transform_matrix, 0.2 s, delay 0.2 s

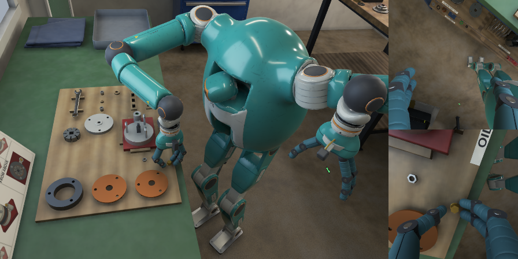R 374 2 30, 1 0 -100, -98 19 -1, 22, tips 0 -20 145, 12 19 147, -12 19 147. L 233 399 265, 1 0 -100, 0 -100 0, 126, tips 0 75 145, 12 -74 147, -12 -74 147. Base. Camera 787 511 822, -51 -50 -69, -75 66 7
right matrix: -0.190 -0.982 0.011 0.374 -0.982 0.190 0.003 0.002 -0.005 -0.010 -1.000 0.030; gripper: 0.022; thumb: 0.000 -0.020 0.145; index: 0.012 0.019 0.147; middle: -0.012 0.019 0.147
left matrix: 1.000 -0.001 0.010 0.233 -0.001 -1.000 0.003 0.399 0.010 -0.003 -1.000 0.265; gripper: 0.126; thumb: 0.000 0.075 0.145; index: 0.012 -0.074 0.147; middle: -0.012 -0.074 0.147
base: 0.000 0.000 0.000

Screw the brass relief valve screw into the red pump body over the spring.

right matrix: -0.191 -0.982 0.011 0.374 -0.982 0.191 0.003 0.002 -0.005 -0.010 -1.000 0.030; gripper: 0.011; thumb: 0.000 -0.015 0.145; index: 0.012 0.014 0.147; middle: -0.012 0.014 0.147
left matrix: 1.000 0.000 0.010 0.233 0.000 -1.000 0.003 0.399 0.010 -0.003 -1.000 0.265
